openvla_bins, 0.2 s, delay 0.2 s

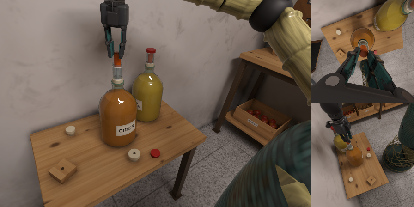R -138 -187 621, -9 81 57, 100 7 6, 23. Camera 656, 10 -81 -57

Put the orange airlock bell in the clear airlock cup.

127 134 132 128 128 128 44
